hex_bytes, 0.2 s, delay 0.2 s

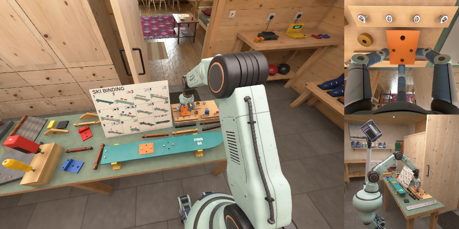R 88 631 564, -2 98 18, -93 -8 36, 49, tips 0 -38 146, 35 21 146, -16 9 145. Base. Head -9 52. Camera 678, 0 78 62, 100 0 0

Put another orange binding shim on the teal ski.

8587E67C08178128A0C33800800800800800800800800800800800800800800
